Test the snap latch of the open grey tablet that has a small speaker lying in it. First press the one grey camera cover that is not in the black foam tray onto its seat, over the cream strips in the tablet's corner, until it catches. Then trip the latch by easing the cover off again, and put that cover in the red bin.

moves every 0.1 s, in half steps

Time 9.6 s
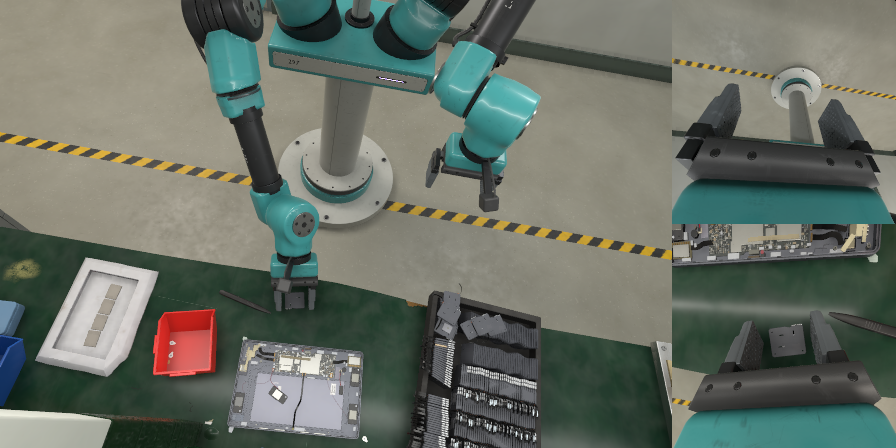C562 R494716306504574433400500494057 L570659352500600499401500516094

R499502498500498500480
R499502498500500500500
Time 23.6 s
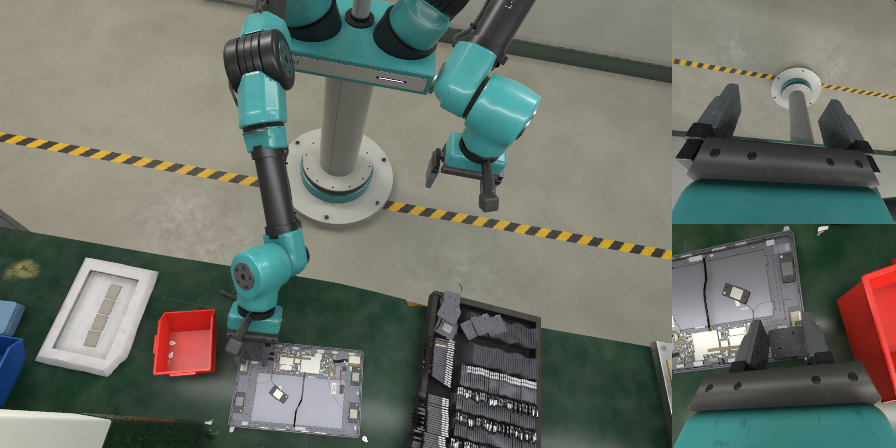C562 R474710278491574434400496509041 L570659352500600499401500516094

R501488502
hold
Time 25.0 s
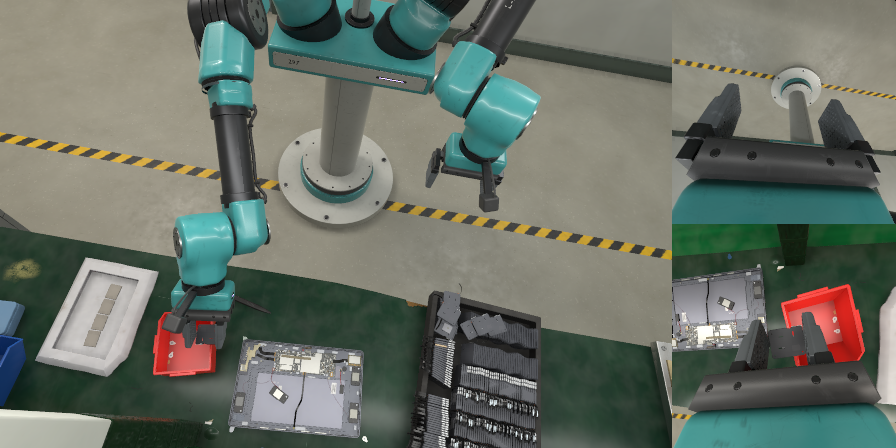C562 R453690283499573431400499501041 L570659352500600499401500516094

R436554513497494499500
R458572510
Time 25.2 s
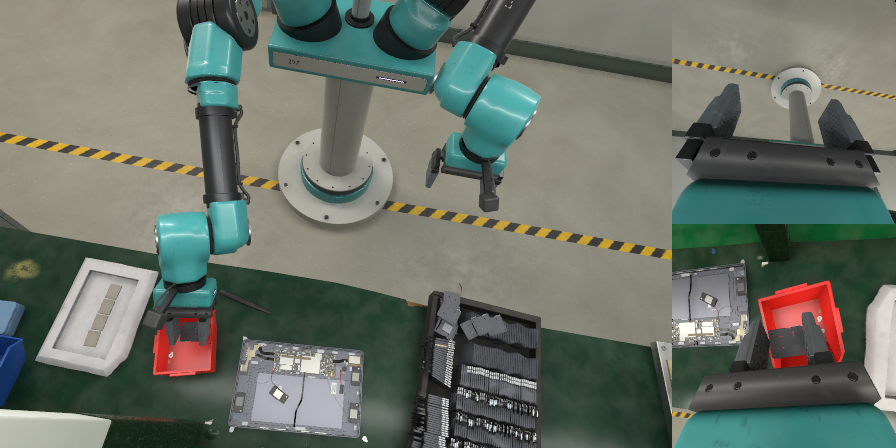C562 R446696284501572431400500499041 L570659352500600499401500516094

R476568504
R490560502
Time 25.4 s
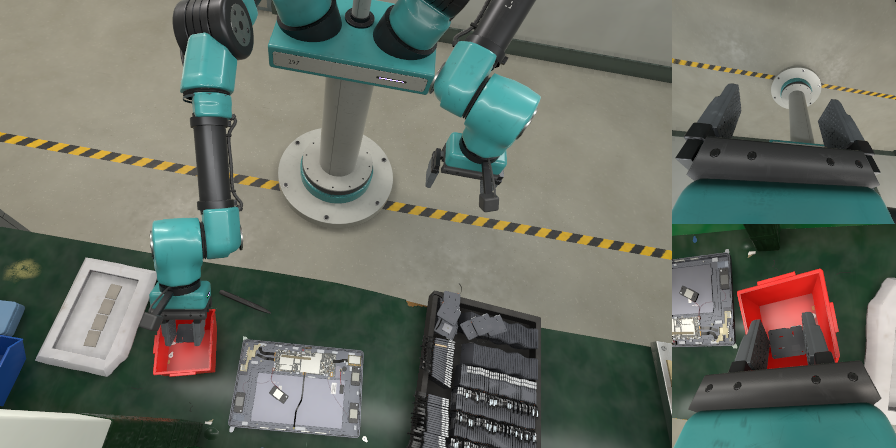C562 R443703285501572431400500499041 L570659352500600499401500516094

R496548502
R498530501
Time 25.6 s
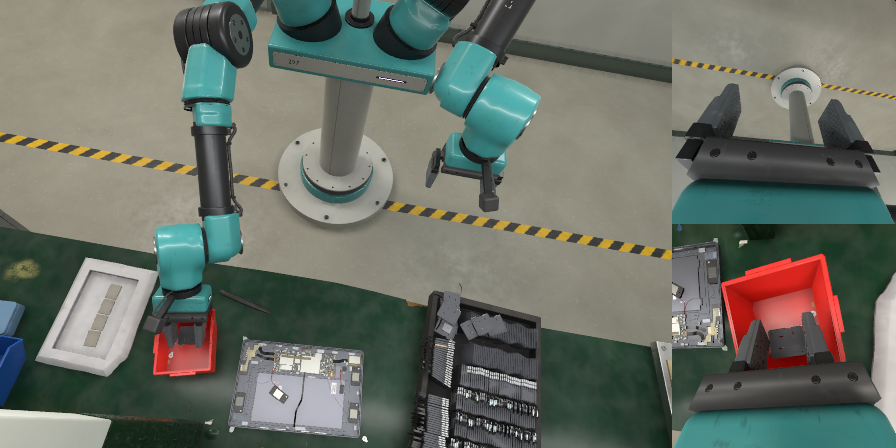C562 R442708285501572431400500499041 L570659352500600499401500516094

R500518500
hold
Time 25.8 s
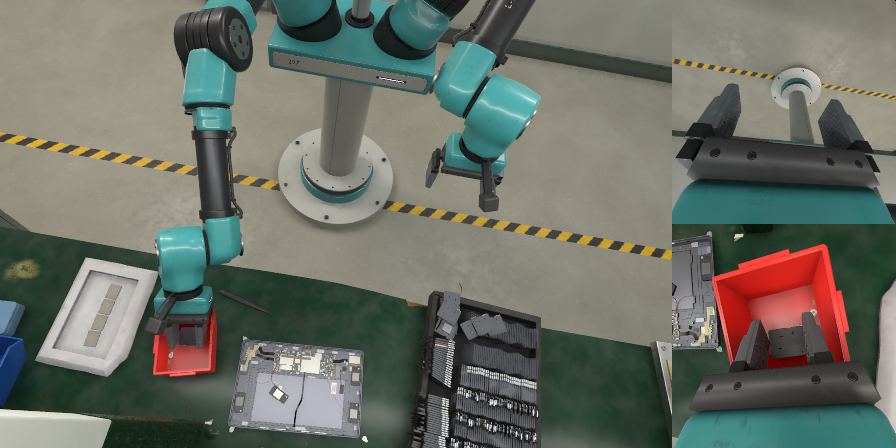C562 R442711285501572431400500499041 L570659352500600499401500516094

R500502500
hold
hold
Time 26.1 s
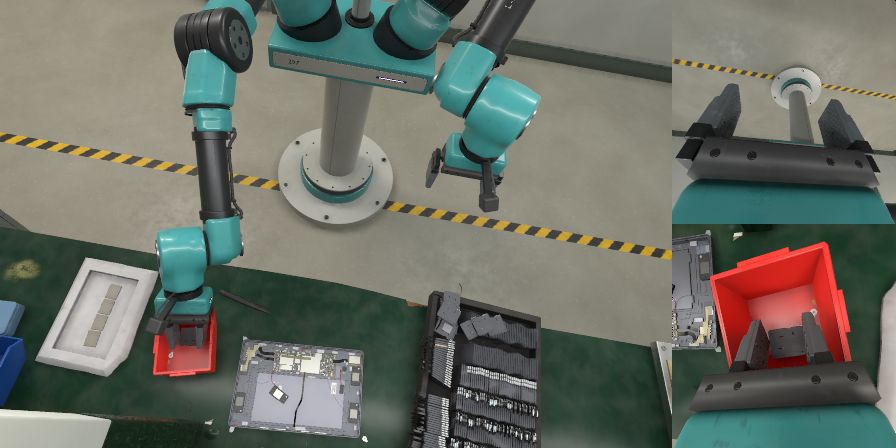C562 R442711285501572431400500499041 L570659352500600499401500516094

R500500500500500500510
R500500500500500500505
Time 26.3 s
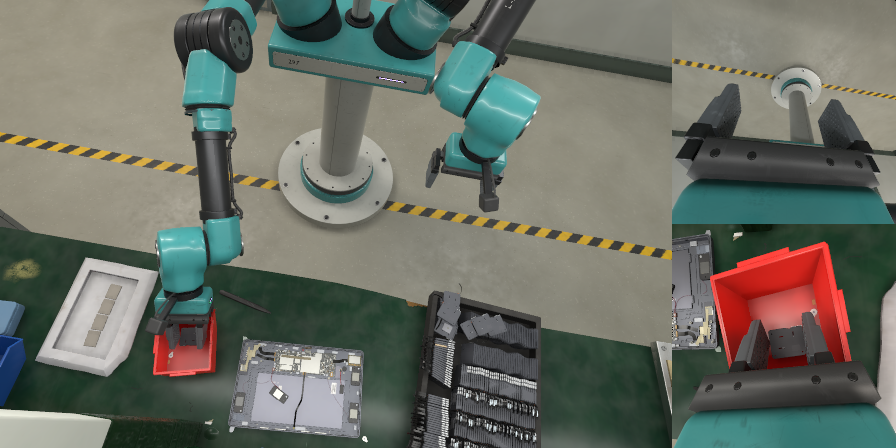C562 R442711285501572431400500499041 L570659352500600499401500516094

hold
hold
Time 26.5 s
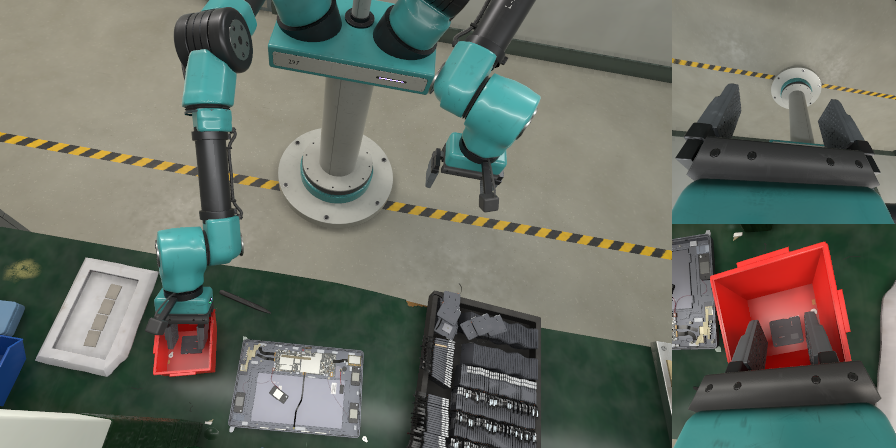C562 R442711285501572431400500499046 L570659352500600499401500516094

R500498500
R500486500
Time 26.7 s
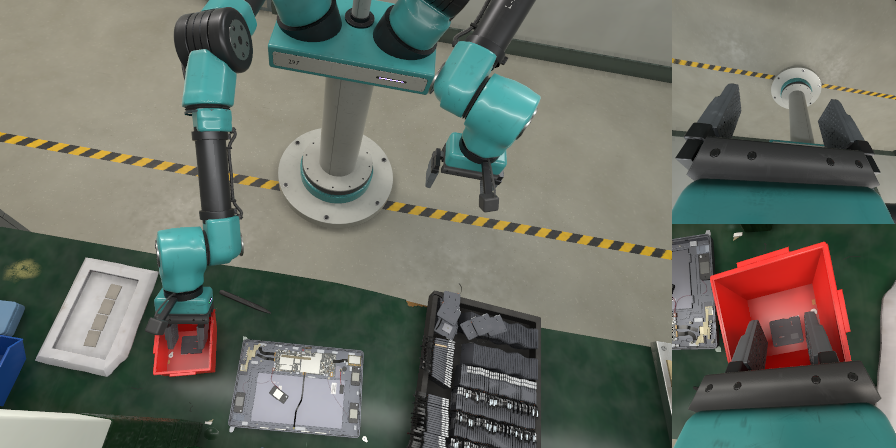C562 R442711285501572431400500499046 L570659352500600499401500516094

R500468500
R499444503
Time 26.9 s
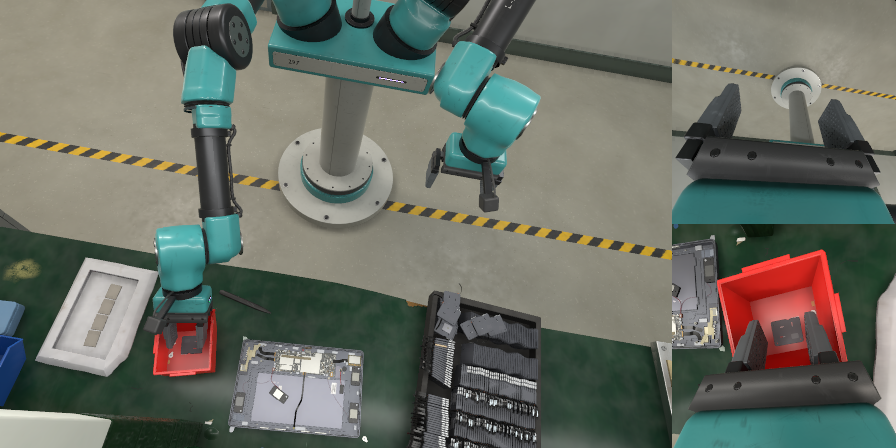C562 R442707285501572430400500499046 L570659352500600499401500516094

R500428509
R500420515502502499500
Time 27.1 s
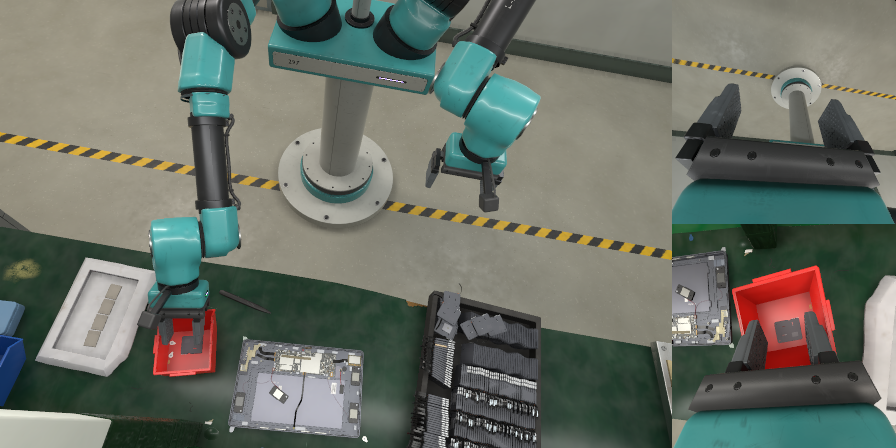C562 R442700286501572430400500499046 L570659352500600499401500516094

R501420522506504499524
R500428529509508500500
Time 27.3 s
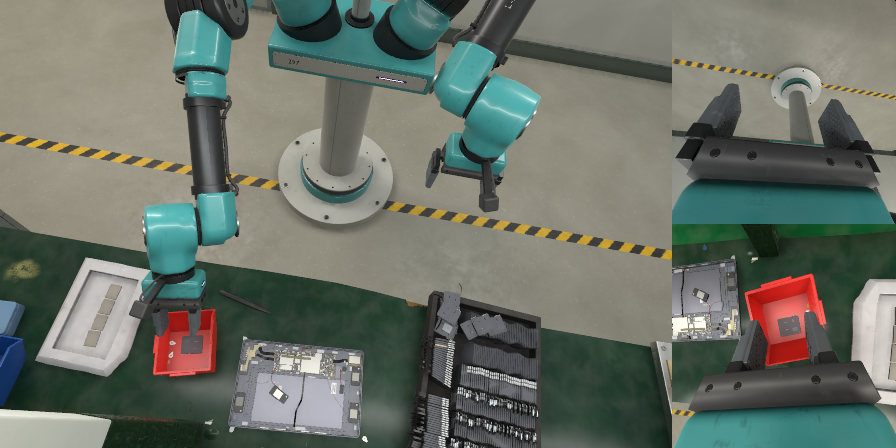C562 R442691288500573432400500500048 L570659352500600499401500516094

R499436531509508500500
R497456528506506499500
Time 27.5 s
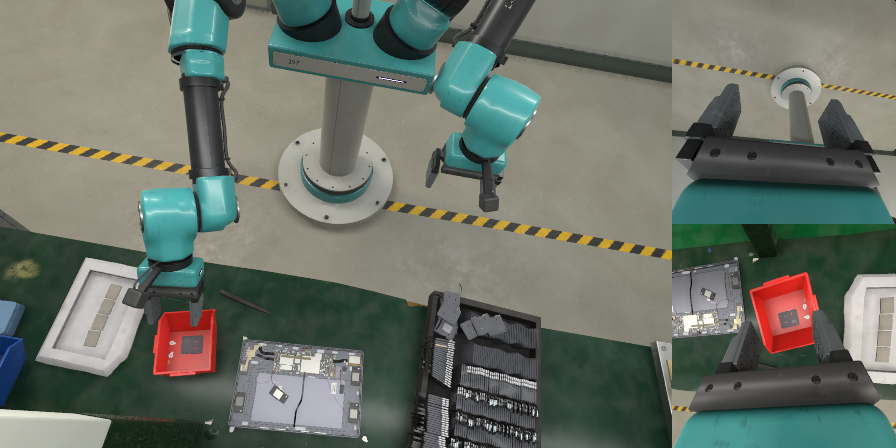C562 R442683292498575434400500504066 L570659352500600499401500516094

R501474522504504500500
R500490511
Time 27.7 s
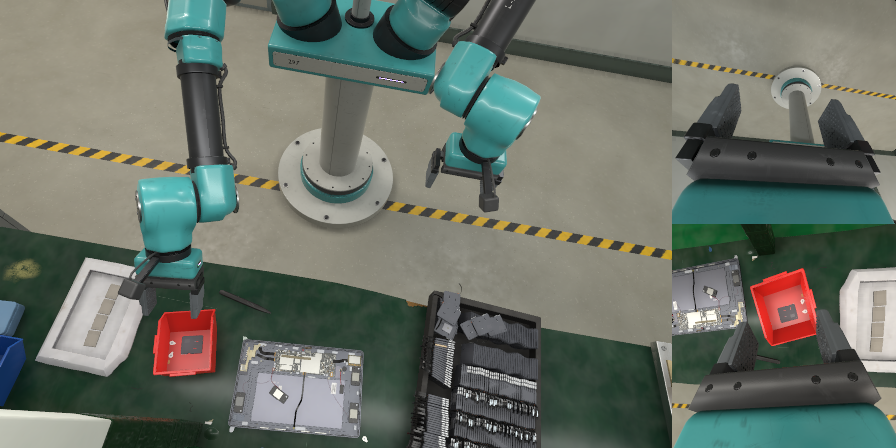C562 R442680294497576436400500505070 L570659352500600499401500516094

R500496504
hold
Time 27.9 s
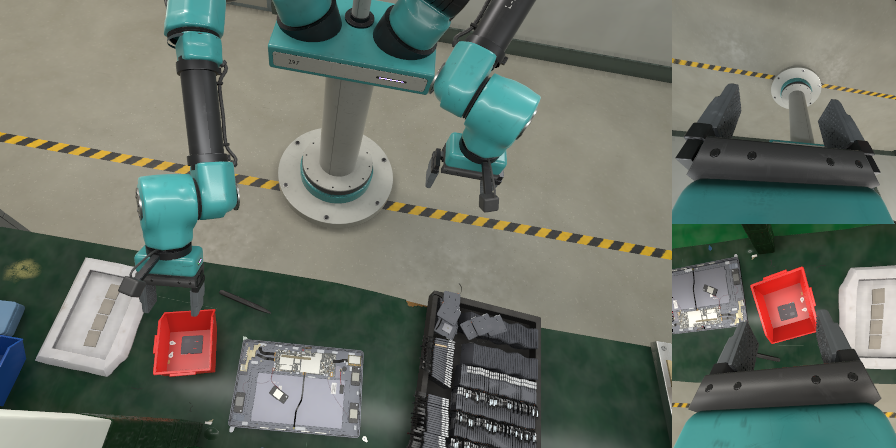C562 R442680295496577436400500505070 L570659352500600499401500516094

R500500500
hold
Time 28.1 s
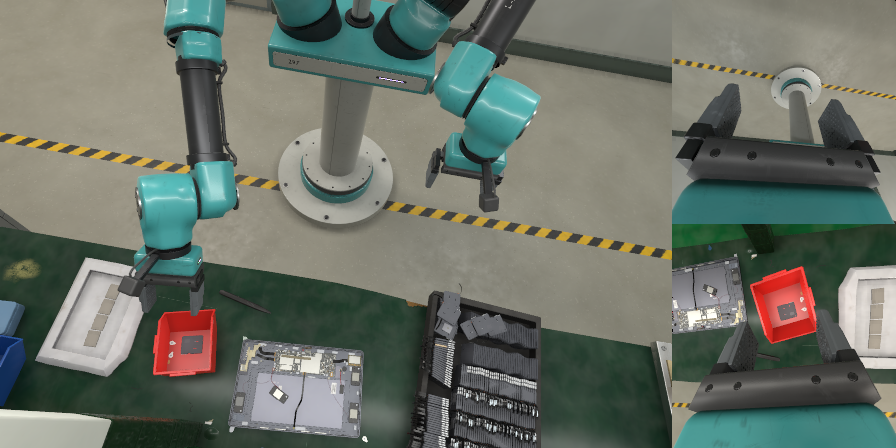C562 R442680295496577436400500505070 L570659352500600499401500516094

hold
hold
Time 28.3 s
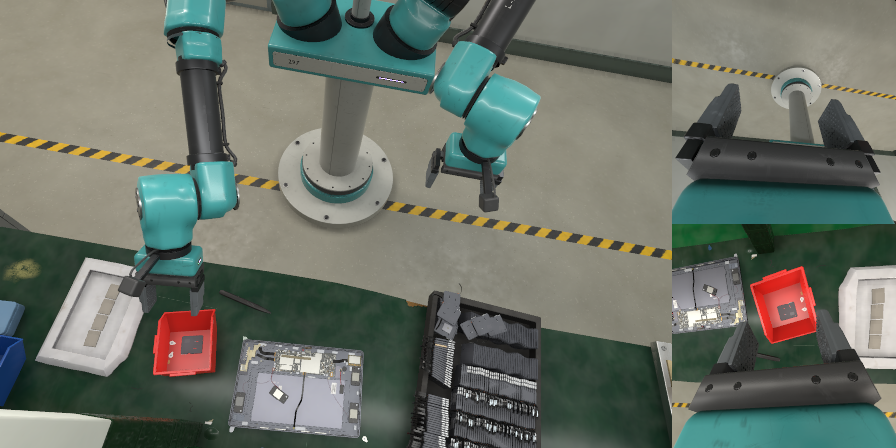C562 R442680295496577436400500505070 L570659352500600499401500516094

hold
hold
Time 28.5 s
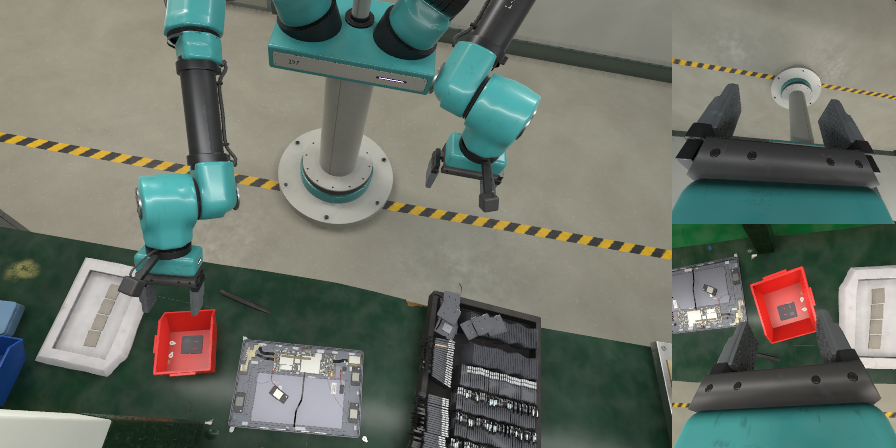C562 R442680295496577436400500505070 L570659352500600499401500516094

hold
hold
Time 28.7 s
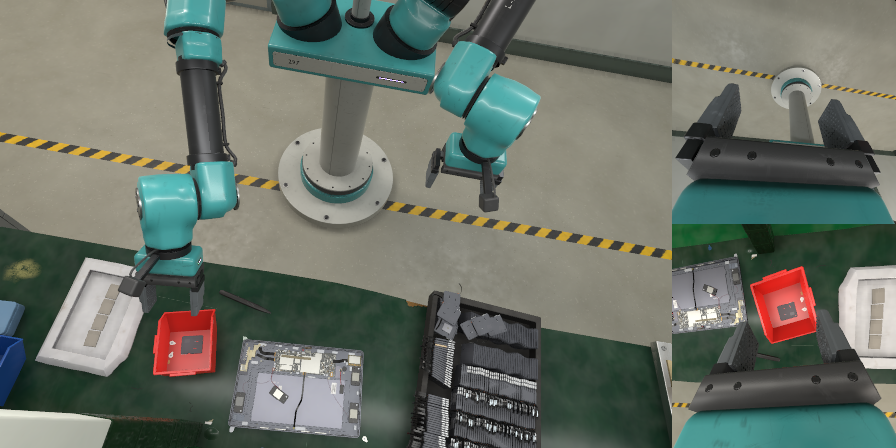C562 R442680295496577436400500505070 L570659352500600499401500516094

done
